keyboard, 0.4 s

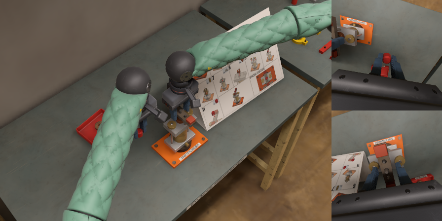R 27 1008 771, 0 100 0, -74 0 -67, 45. L -97 948 656, -1 100 0, -74 -1 -67, 21. Base. Camera 2060, -1 79 61, 100 2 0

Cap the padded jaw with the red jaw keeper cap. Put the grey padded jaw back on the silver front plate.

R> d1 r16 x1 L> x21
